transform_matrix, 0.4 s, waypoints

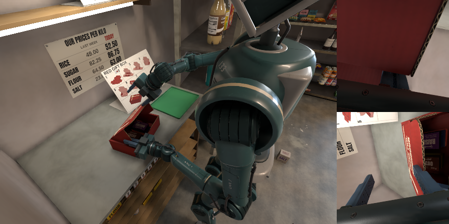R 478 50 263, 70 6 -71, -70 -7 -71, 78. L 472 186 102, 99 12 0, -12 99 -3, 3. Base. Camera 51 514 698, 37 -65 -66, -89 -46 -5
right matrix: 0.087 -0.705 0.704 0.478 -0.996 -0.067 0.056 0.050 0.008 -0.706 -0.708 0.263; gripper: 0.078
left matrix: 0.005 -0.115 0.993 0.472 -0.027 0.993 0.115 0.186 -1.000 -0.027 0.002 0.102; gripper: 0.003
base: 0.000 0.000 0.000

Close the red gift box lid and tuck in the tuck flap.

right matrix: 0.088 -0.760 0.644 0.465 -0.996 -0.070 0.054 0.049 0.004 -0.646 -0.763 0.204; gripper: 0.072
left matrix: 0.005 -0.119 0.993 0.472 -0.029 0.992 0.119 0.187 -1.000 -0.029 0.001 0.102; gripper: 0.005
